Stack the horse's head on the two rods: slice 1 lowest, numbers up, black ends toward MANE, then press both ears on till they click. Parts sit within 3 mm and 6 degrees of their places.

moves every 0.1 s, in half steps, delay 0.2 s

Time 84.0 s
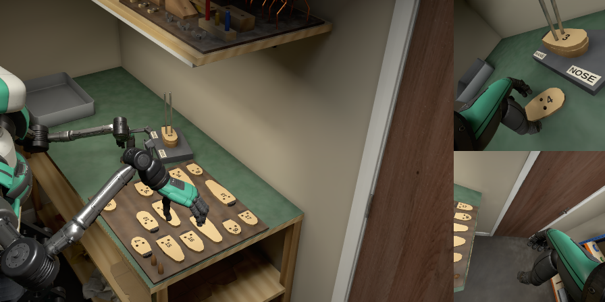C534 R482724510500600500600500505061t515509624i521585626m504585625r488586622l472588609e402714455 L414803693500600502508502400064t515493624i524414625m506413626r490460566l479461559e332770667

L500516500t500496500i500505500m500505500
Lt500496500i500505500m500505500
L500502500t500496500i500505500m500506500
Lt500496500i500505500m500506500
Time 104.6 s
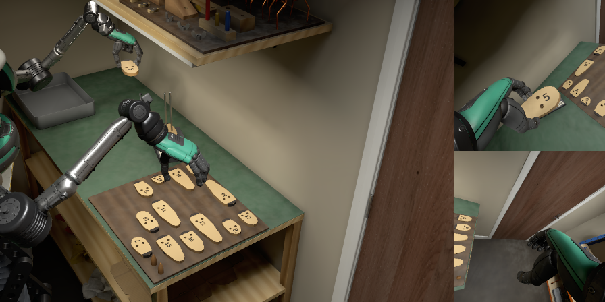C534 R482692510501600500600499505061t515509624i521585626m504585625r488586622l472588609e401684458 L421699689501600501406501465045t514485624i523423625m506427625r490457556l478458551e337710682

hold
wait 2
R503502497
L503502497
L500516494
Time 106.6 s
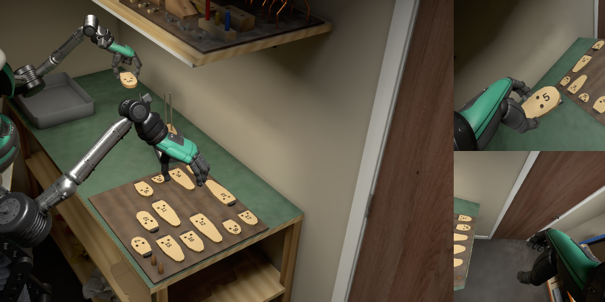C534 R482692510501600500600499505061t515509624i521585626m504585625r488586622l472588609e401684458 L418711687501600501406501466045t514485624i523423625m506427625r490457556l478458551e330716681

hold
R500504500 L499504499
R500516500e501516501 L499514499e497512503
R500530500e501534501 L500530500e499526504
R500546500e504550501 L500546500e500542503
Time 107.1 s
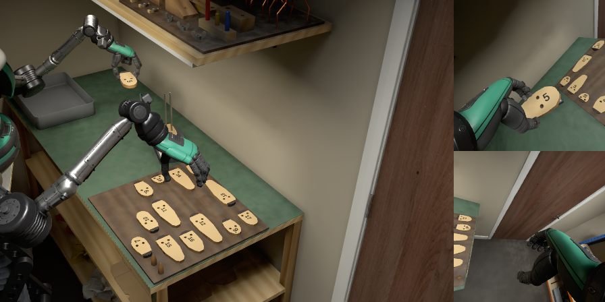C534 R482692510501600500600499505061t515509624i521585626m504585625r488586622l472588609e401684458 L418712687501600501406501466045t514485624i523423625m506427625r490457556l478458551e330716681

R500552500e501552499 L501552501e497546503
R500554500e501550499 L500554500e496548502
R501548499e503548500 L500548500e500546503
R500544500e504546501 L500542500500500500500e503544503
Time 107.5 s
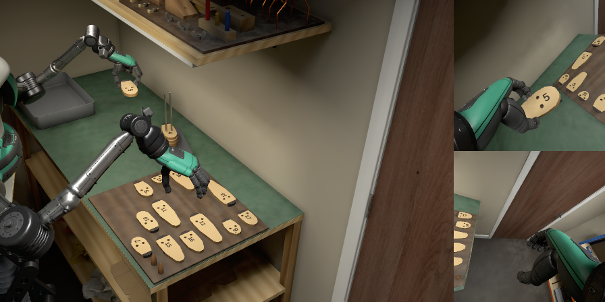C534 R482703510501600500600499505061t515509624i521585626m504585625r488586622l472588609e401693457 L419722687501600501406501466045t514485624i523423625m506427625r490457556l478458551e329724681

R500542500e504546501 L500542500e503542503
R500538500e506542500 L500538500e503540503
R500538500e506542500 L500538500e502540504
R499540499e506544500 L499538499e502542504
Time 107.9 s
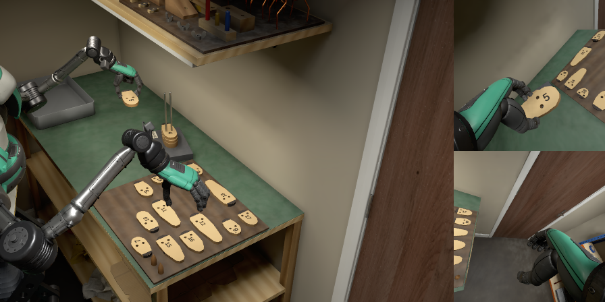C534 R482712510501600500600499505061t515509624i521585626m504585625r488586622l472588609e402703457 L419732687500600501406501465045t514485624i523423625m506427625r490457556l478458551e328734682

R499542499e506546500 L499542499e502544504
R499540499e506546500 L499540501e502542504
R499532499e509544502 L499532501e505538507
R497516500e509532502 L497516500e506526508
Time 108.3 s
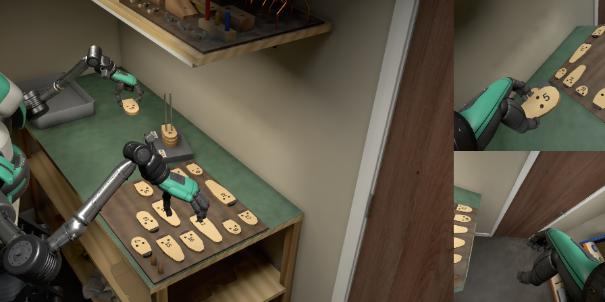C534 R482721510501600500600499505061t515509624i521585626m504585625r488586622l472588609e403713457 L419741687501600501406501465045t514485624i523423625m506427625r490457556l478458551e329742682

L499504499e503510505
hold
hold
hold
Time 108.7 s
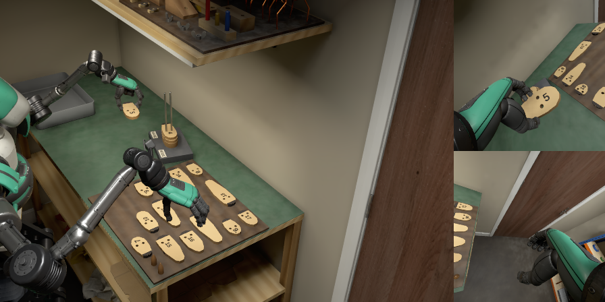C534 R482724510501600500600499505061t515509624i521585626m504585625r488586622l472588609e404719457 L418743687501600501406501466045t514485624i523423625m506427625r490457556l478458551e329748684

hold
L506490514
L513480533
L522478560
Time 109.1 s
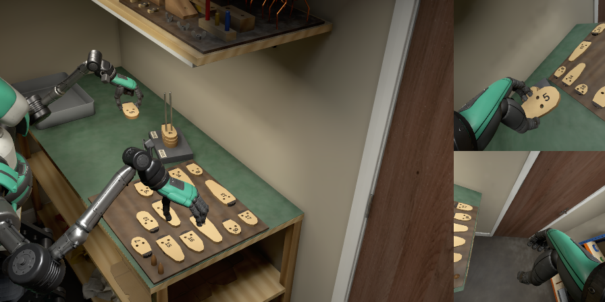C534 R482724509501600500600499505061t515509624i521585626m504585625r488586622l472588609e404719457 L418743687501600501406501466045t514485624i523423625m506427625r490457556l478458551e329748684

L530486581499502499500
L536488594
L539488597
L537490593501502499500
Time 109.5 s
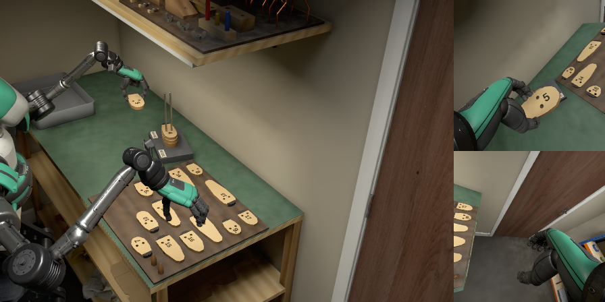C534 R482724509501600500600499505061t515509624i521585626m504585625r488586622l472588609e404719457 L423739701501600500406501466045t514485624i523423625m506427625r490457556l478458551e333743685

L533492586
L526498569
L520502550
L511510529
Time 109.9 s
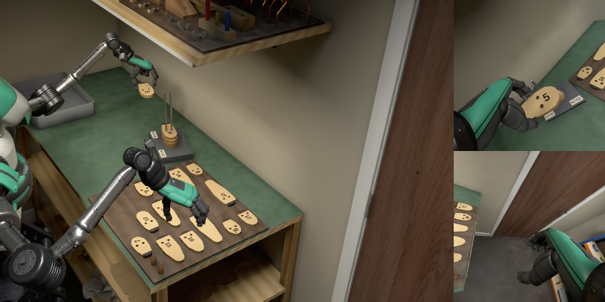C534 R482724510501600500600499505061t515509624i521585626m504585625r488586622l472588609e404719457 L430737720501600500405501467045t514485624i523423625m506427625r490457556l478458551e342737686

L506512514
L503510505
hold
hold
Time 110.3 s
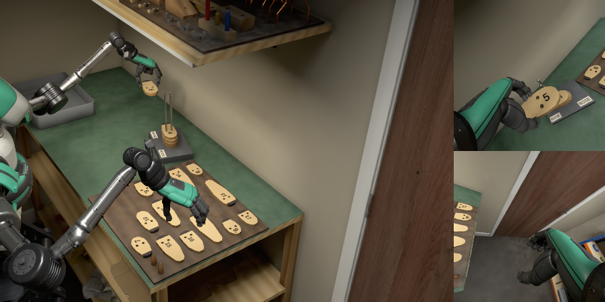C534 R482724510501600500600499505061t515509624i521585626m504585625r488586622l472588609e404719457 L432739725501600500405501467045t514485624i523423625m506427625r490457556l478458551e346735685

hold
hold
L517500502500502500500
L537502504500504500500
L554502503500504500500
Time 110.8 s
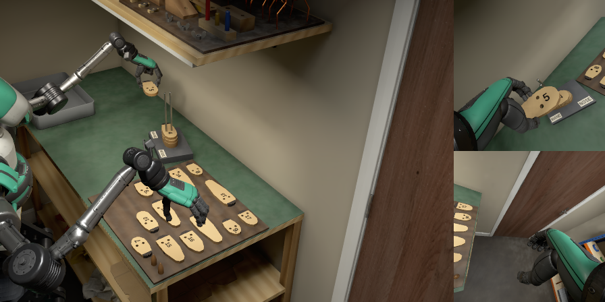C534 R482724510501600500600499505061t515509624i521585626m504585625r488586622l472588609e404719457 L433739726501600501405502467045t514485624i523423625m506427625r490457556l478458551e346736685

L562504502500504500500
L561504504
L551504506501502499500
L531506504501502499500
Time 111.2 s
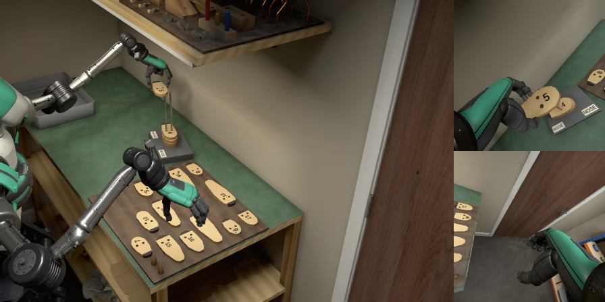C534 R482724510501600500600499505061t515509624i521585626m504585625r488586622l472588609e404719457 L444740727501600500405501470045t514485624i523423625m506427625r490457556l478458551e356732682

L513512501
L503516500
L500516500
L500512500
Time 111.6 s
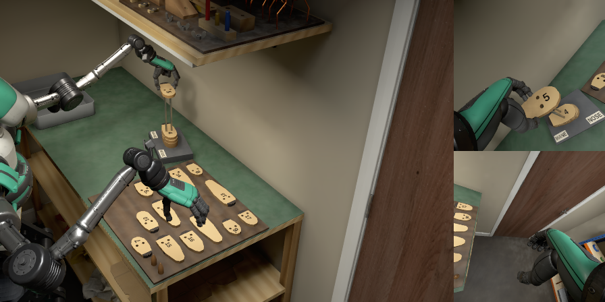C534 R482724510501600500600499505061t515509624i521585626m504585625r488586622l472588609e404719457 L450742727502600500404502471045t514485624i523423625m506427625r490457556l478458551e363728679

hold
Lt502482497
hold
hold
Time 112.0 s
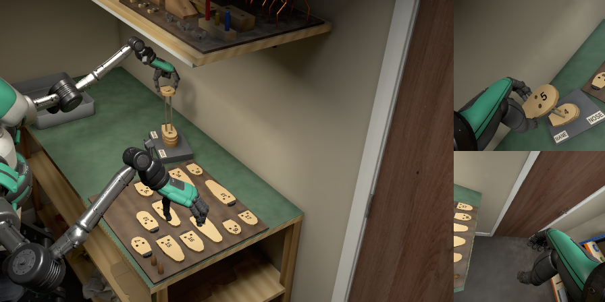C534 R482724510501600500600499505061t515509624i521585626m504585625r488586622l472588609e404719457 L450744728502600500404502471045t514485624i523423625m506427625r490457556l478458551e362729679

L499486499
L494472497
L481472497
L466482496500498500500
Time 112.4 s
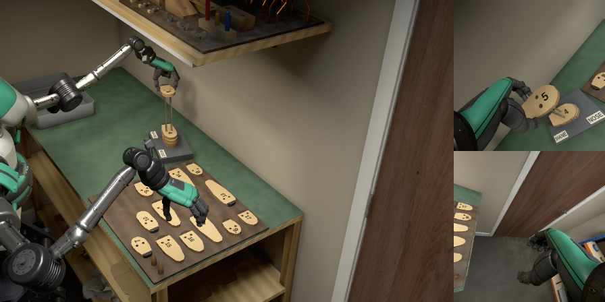C534 R482724510501600500600499505061t515509624i521585626m504585625r488586622l472588609e404719457 L450742727502600500404502471045t515485624i523423625m506427625r490457556l478458551e362729679

L456492495500496500500
L452498497
L452500497500498500500
L456498495500498500500
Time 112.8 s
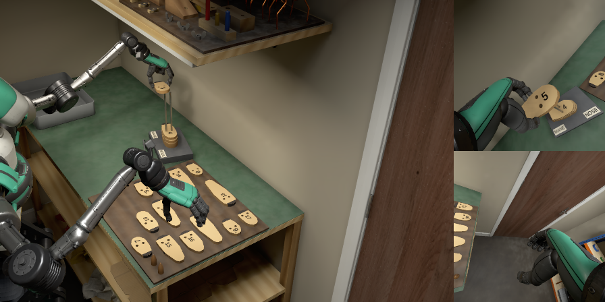C534 R482724509501600500600499505061t515509624i521585626m504585625r488586622l472588609e404719457 L443739726502600501405502470045t515485624i523423625m506427625r490457556l478458551e358731681

L461498495499498501500
L469500496499498501500
L480500498
hold
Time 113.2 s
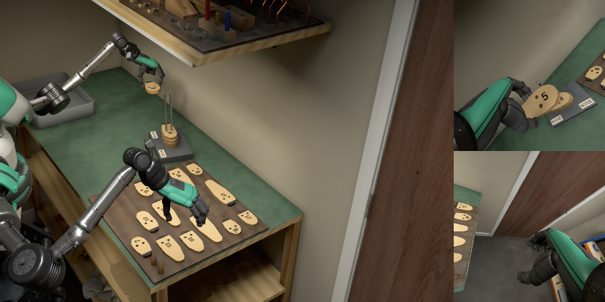C534 R482724510501600500600499505061t515509624i521585626m504585625r488586622l472588609e404719457 L434739725502600501405502468045t515485624i523423625m506427625r490457556l478458551e349735684

hold
hold
hold
hold
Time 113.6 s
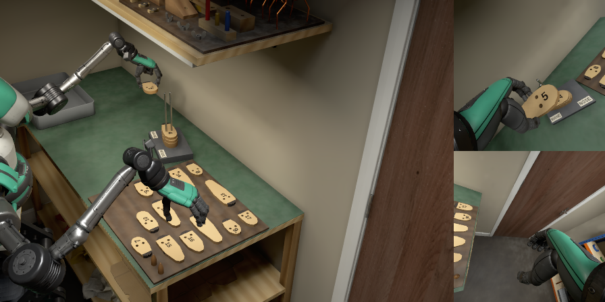C534 R482724510501600500600499505061t515509624i521585626m504585625r488586622l472588609e404719457 L432739725502600501405502468045t515485624i523423625m506427625r490457556l478458551e346736685

hold
L495516485500496500500
L488534465500492500500
L480556444500490500500
L475568429499486499500
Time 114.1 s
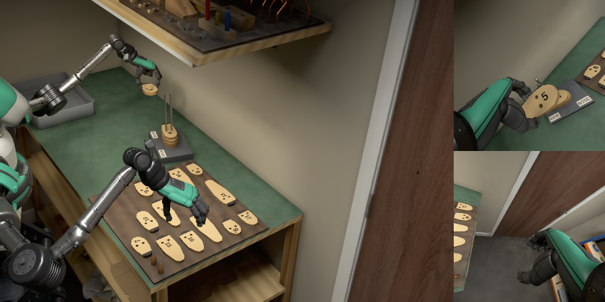C534 R482724510501600500600499505061t515509624i521585626m504585625r488586622l472588609e404719457 L432742723501600501406502466045t515485624i523423625m506427625r490457556l478458551e345737685

L473578422500484500500
L472580421500484500500
L472582421499486501500
L473582419497486500500
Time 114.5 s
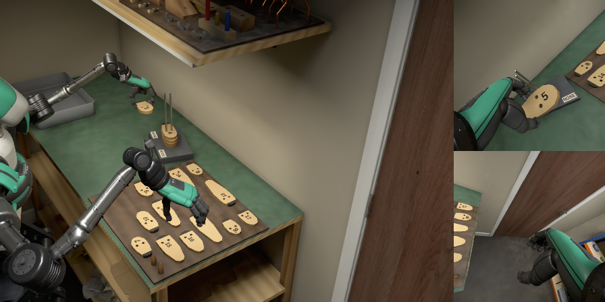C534 R482724510501600500600499505061t515509624i521585626m504585625r488586622l472588609e404719457 L427756709502600502410502457045t515485624i523423625m506427625r490457556l478458551e332747684

L473580422499484501500
L476574428499484501500
L480560442499488501500
L485542460500492500500
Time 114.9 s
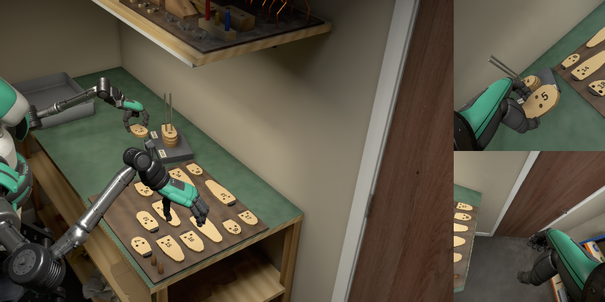C534 R482724510501600500600499505061t515509624i521585626m504585625r488586622l472588609e404719457 L422773692502600501415502447045t515485624i523423625m506427625r490457556l478458551e322756679

L493520481
L498506493499500501500
hold
hold
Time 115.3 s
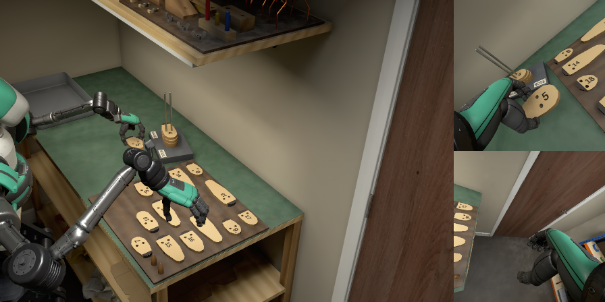C534 R482724509501600500600499505061t515509624i521585626m504585625r488586622l472588609e404719457 L419780685502600501418502442044t515484624i523424625m506428625r490457556l478458551e318761676

R500498500 L500498500
R499490499e499494501 L500490500e499492499
R499476499e499480501 L500476500e500484494
R497460500e496462502 L499460501501500499500e500472492
